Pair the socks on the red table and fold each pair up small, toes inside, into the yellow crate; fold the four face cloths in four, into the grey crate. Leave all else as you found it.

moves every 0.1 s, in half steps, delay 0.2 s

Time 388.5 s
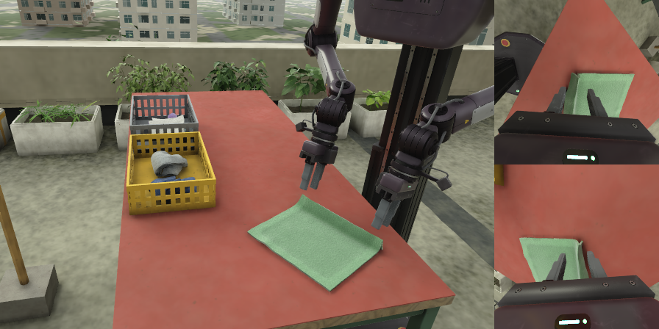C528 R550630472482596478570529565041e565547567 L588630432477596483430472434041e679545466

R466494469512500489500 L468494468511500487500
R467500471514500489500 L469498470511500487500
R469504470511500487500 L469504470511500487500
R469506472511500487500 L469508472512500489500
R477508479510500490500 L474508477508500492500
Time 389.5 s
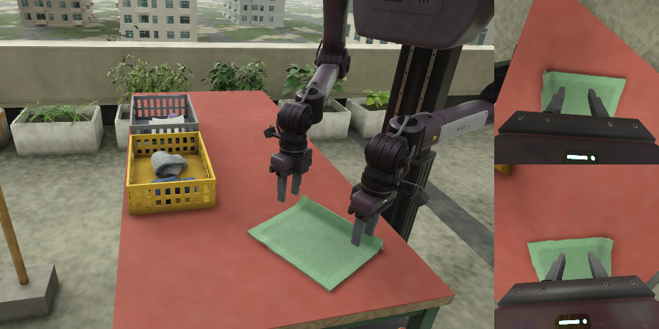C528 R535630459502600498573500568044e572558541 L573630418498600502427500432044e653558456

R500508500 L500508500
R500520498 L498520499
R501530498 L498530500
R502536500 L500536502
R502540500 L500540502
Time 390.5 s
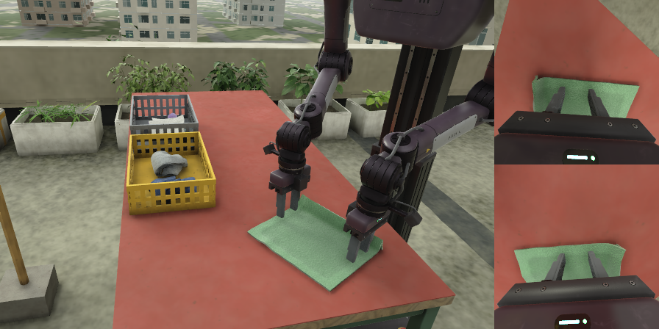C528 R536642458502600498573500568044e572559537 L573642418497600503426500432044e647559460

hold
hold
R500502502 L502502500
R500506502500502498500 L500504500
R502506500
R502506500 L500500502500500500497
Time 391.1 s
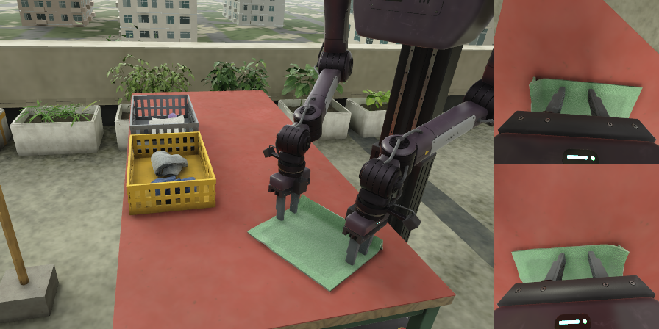C528 R536644458502600497573500568044e572559536 L573644418497600503426500432044e647559460

R502506501 L502502501500500500496
R502506501 L502504500500500500509
hold
L500502500
L500504500
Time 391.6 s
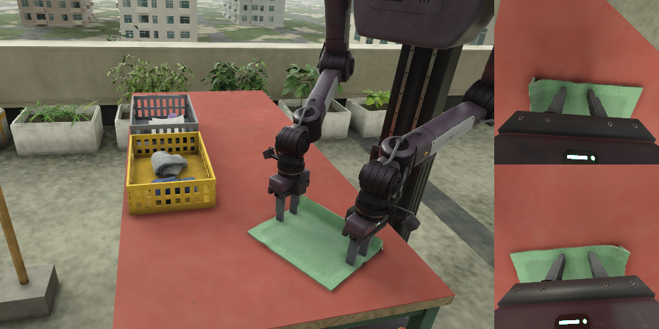C528 R536645458503600497574500568044e573559535 L573645418497600503426500432040e646559460

hold
L502504501
R502506501500498500490 L502504501500500500492
R502506501500498500490
R502506501500500500490 L502504501500500500492
hold
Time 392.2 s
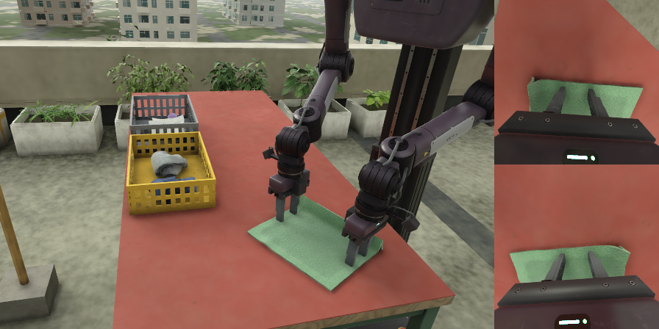C528 R536645458503600497573500568044e573559535 L572645418497600503426500432043e646559460

hold
R500508502500500500503
R502506501500500500496 L502506501500500500494
hold
L502504501
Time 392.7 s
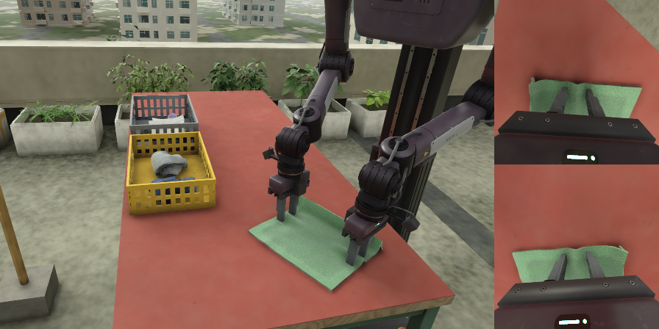C528 R536645458502600497574500568037e573559535 L572645418497600503426500432030e646559460

hold
R503508503
hold
R503506503500500500491 L502504501500500500493
hold
R500508502500500500503
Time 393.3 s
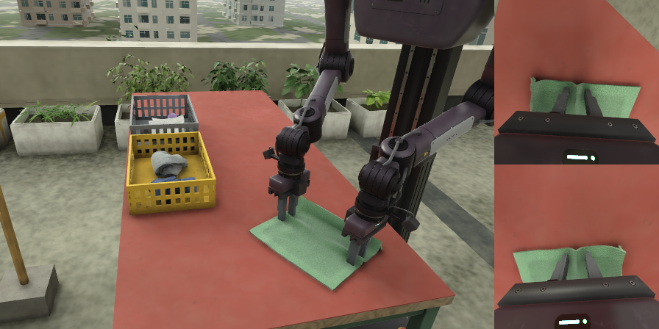C528 R536645458502600497574500568024e573559535 L572645418497600502426500432030e646559460

L503506503500500500504
R503506503
hold
R503506503500500500490 L502504501500500500494
R503506503500500500490
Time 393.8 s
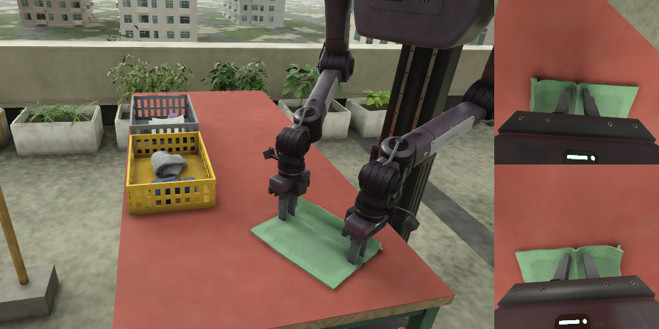C528 R536645458502600497574501568025e573559535 L572645418497600502426499432023e646559460

R503508503502500500490 L503506503500500500493
R503508503502500500497
R502506501500498500504 L503504503502500500504
hold
R503508503500500500491 L502506501500500500494
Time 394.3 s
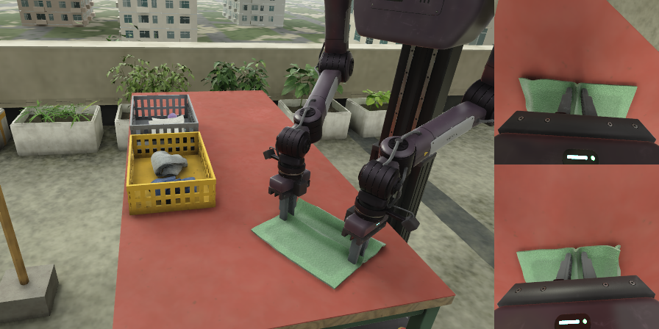C528 R536645458502600497574500568019e572559535 L572645418497600502426499432017e646559460

R503508503500500500490
R503506503500500498490 L502504501500500500493
hold
R503508503500500500504 L503506503
hold
R503508503502500500497 L503506503500500498497
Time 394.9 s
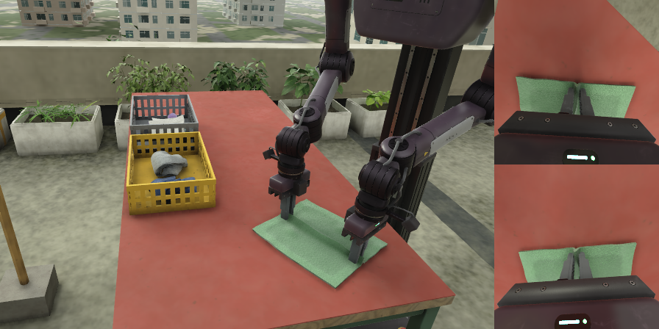C528 R536645458503600497573500568009e573559535 L572645418497600502427499432011e646559460

R503508503502500500494 L503506503500500498497
R503508503500500500494
L500504502
hold
R503506503
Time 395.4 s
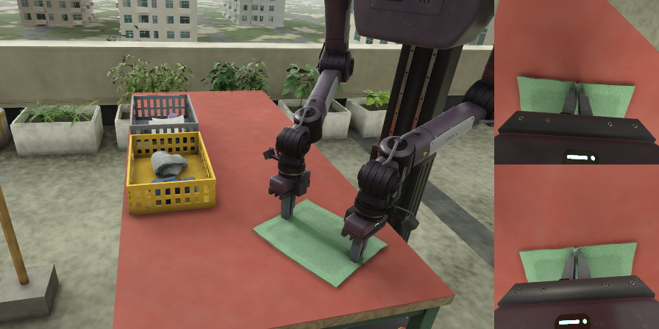C528 R536645457502600497574501568005e573559535 L572645418497600502427499432006e646559460

hold
R503508503
hold
hold
L501506504
R503506503
hold
hold
R503508503 L502504501
hold
hold
hold
R503506503 L501506504
hold
hold
hold
R503508503 L502504501
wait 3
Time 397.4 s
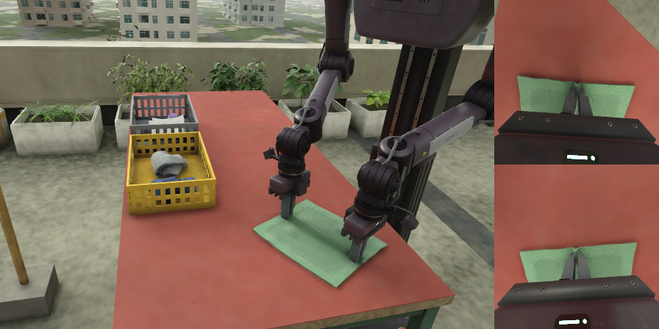C528 R536645457502600497574501568005e573559535 L572645418498600502427500432006e646559459

R503506503 L502506501
hold
R503508503
hold
hold
L502504501
hold
hold
R503506503 L502506501
hold
hold
R503508503 L502504501
hold
hold
L502506501
hold
R503506503
hold
R503508503 L502504501
hold
hold
L502506501
hold
hold
hold
L502504501
hold
hold
L502506501
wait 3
L503504503
hold
hold
R503494503502500500500 L502492501502500500500
R503478503503498497500 L502478501
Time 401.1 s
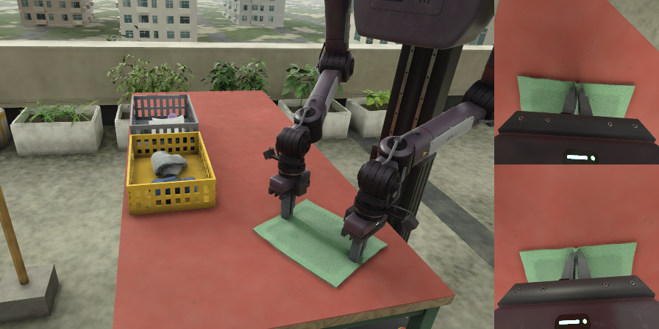C528 R536645457502600497574501568005e573559535 L572645418497600502427499432006e646559460

R502460501 L500458502
R500444502500500500500 L500444502
R500438500 L500440500
R497440495499500502500 L497440497
R489444488 L491442490500498502500
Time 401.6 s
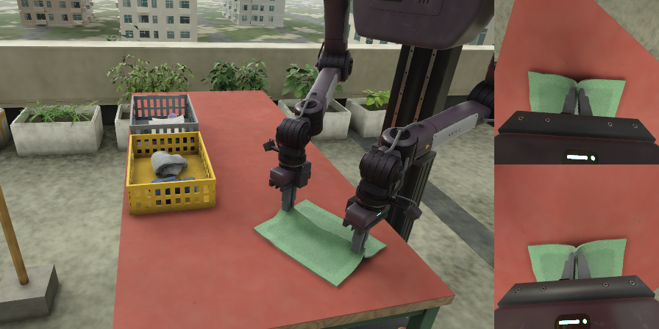C528 R536637458503600498573499568005e572559537 L572637418498600503427500432006e649559459

R482444484500498500500 L486444485499498502500
R479448480500498500500 L481448482
R474452477499498502500 L477452479498498500500
R469460472497498503500 L471460474499498502500
R464466467497498503500 L468466468497498505500
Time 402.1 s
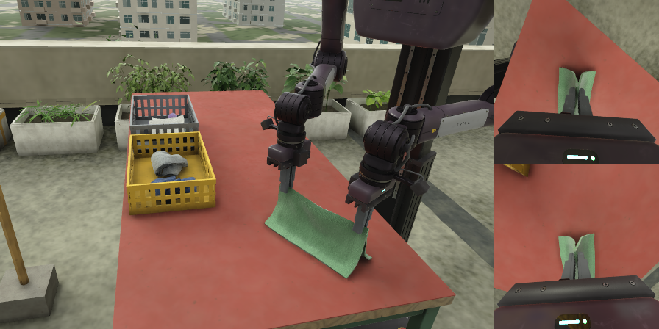C528 R532621454502600497573500569005e568559537 L569621415496600502427499431006e651559452

R460474462497498503500 L465474463497498505500
R460482462497498505500 L463482463497498503500
R468490468 L469488470497498503500
R477494479497500503500 L479492480
R490496490 L491496490
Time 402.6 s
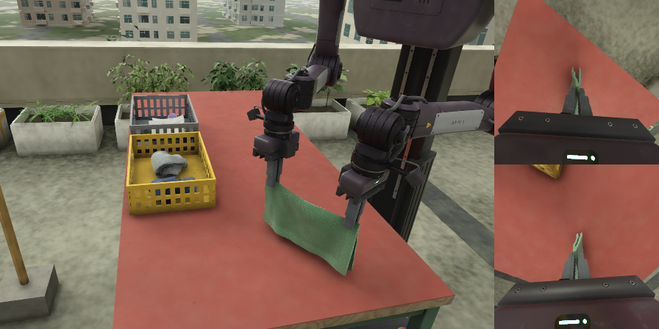C528 R522613444499600494571505570005e562561528 L559612406493600499429495430006e643561445

hold
hold
hold
hold
hold
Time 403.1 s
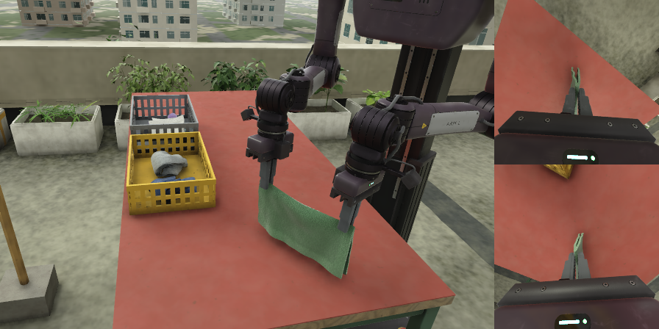C528 R519612441498600493571507570005e561561526 L556611403493600499429494430006e640561443

B499498499
B497491496
R501498504 B493482491
L498498509 B489472486
B485464482
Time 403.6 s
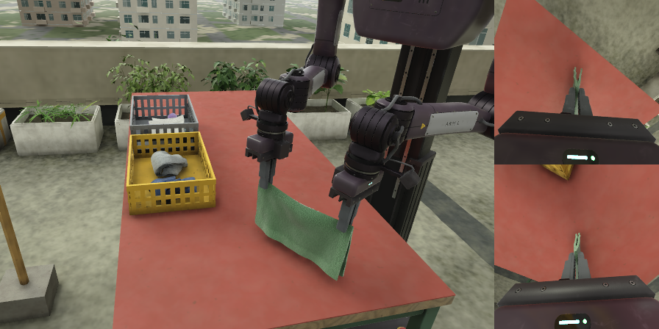C528 R518612442498600493571506570005e560561527 L555612404492600499429494430006e639561445

B482456479
L501498504498500500500 B480450476
B478446474
B476443472
B475441470
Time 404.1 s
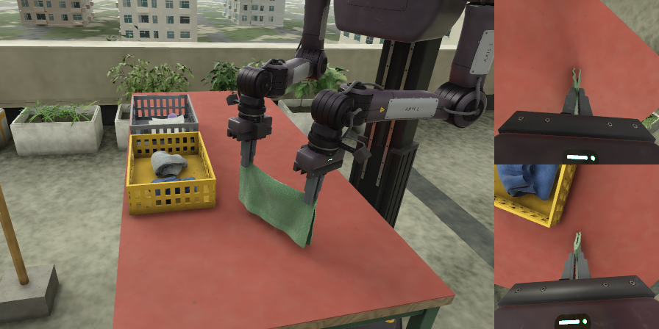C528 R506612471497600493576506564005e555561552 L540612430492600499424493436006e627561464

L501498504500500500495 B476440470
B476441471
B477444472
B478448474
B481453477
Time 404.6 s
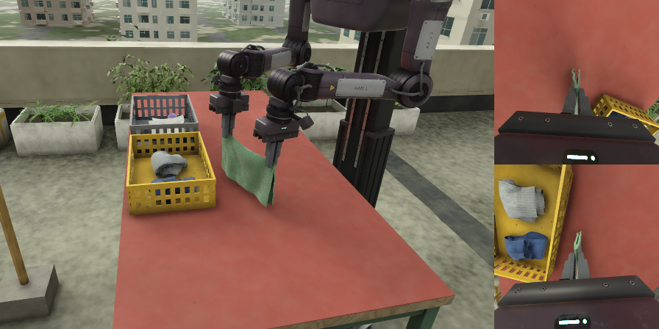C528 R491612517497600493583507555005e549561591 L521612472492600500417493444004e611561496

B484460480
B487468484
L503500495 B491476488
B494485493
hold
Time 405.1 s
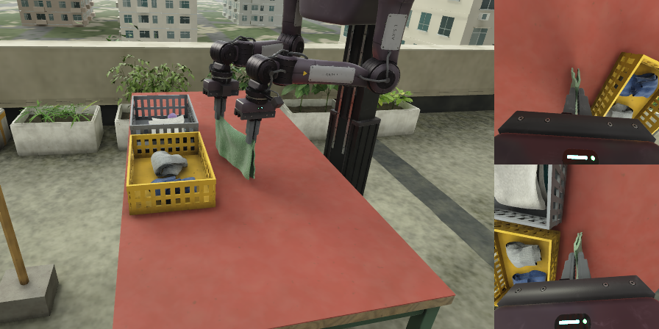C528 R484612550496600493587507549005e547561621 L510612503492600500413493451004e601561521

hold
hold
L502498500500502500500
hold
hold
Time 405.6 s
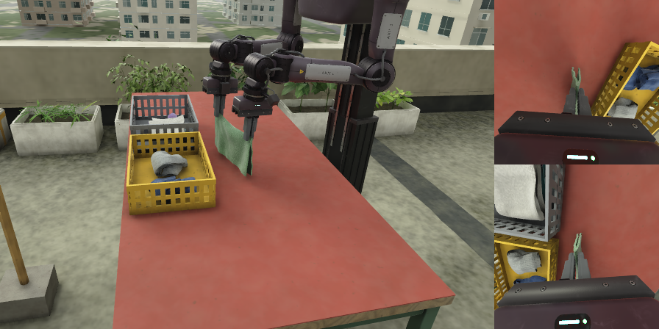C528 R483612556496600494588507547005e547561625 L508612509492600501412493452004e600561525

hold
hold
hold
hold
R505506503499500502500 L504508501499500502500
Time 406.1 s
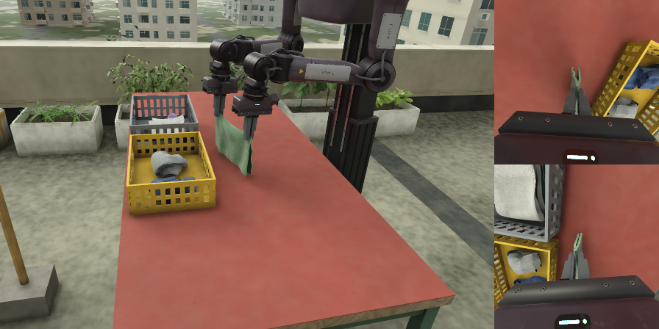C528 R483612557496600494588507547005e547561626 L508612510492600500412493453004e600561524

R508514506499500504500 L509516504497500505500
R517520510497500505500 L519522510497500505500
R524526515496500507500 L526526515496502507500
R530528516496500509500 L528528516496502507500
R533524517496500509500 L531526518496500509500
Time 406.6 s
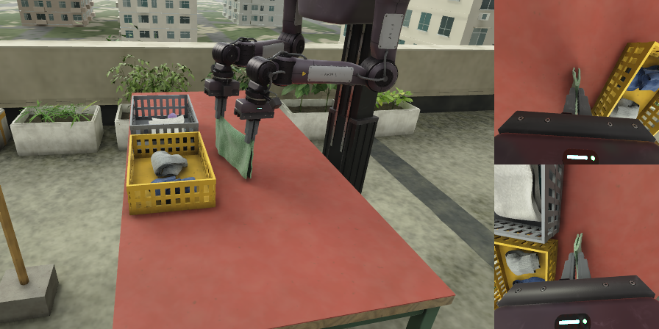C528 R484615558494600493588509547005e550561628 L510615510490600499412491453004e603561526

R531524518496502507500 L533524517496500509500
R531524518496500507500 L533524517496500507500
R530524516496500507500 L531524518496500507500
R530524516496500507500 L530524516494500510500
R533524517496500507500 L530526516494500510500
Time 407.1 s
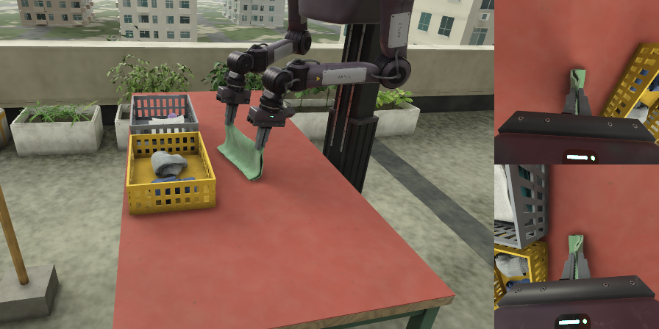C528 R493622562486598489587518547005e557559638 L518622514483598495413483454004e615559532

R531526518496500509500 L531526518496500507500
R531526518496500507500 L531526518496500507500
R531526518496500507500e513488528 L530526516496500509500
R530526516496500507500e509488529 L530524516496500509500
R532526515496500507500 L531524518496500507500
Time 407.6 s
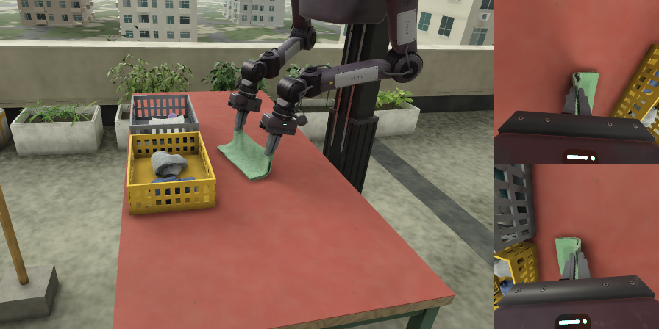C528 R501630567479597485585525546005e563556646 L526630519476597491415474455004e625555538

R533524517496500509500 L530524516496500507500
R531524518496500509500 L530524516496500509500e530484503
R531524518496500507500 L533524517496500509500
R532522515496500507500 L533524517496500509500
R525518513496500507500 L525518513496500507500
